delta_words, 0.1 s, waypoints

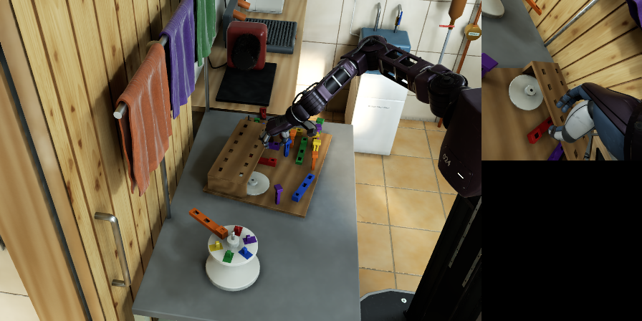R 124 956 1212, -3 97 24, -100 -1 -9, 33, tips 12 17 104, 20 62 105, 5 62 105, -9 34 55, -18 32 50. Base. Camera 1093, 1 65 76, 100 -2 0

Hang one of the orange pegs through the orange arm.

R right 38 up 1 away 77 tipaway 3 cw 11 open 1t500499500i500500499m499501500r500500499l500500500 B500500500
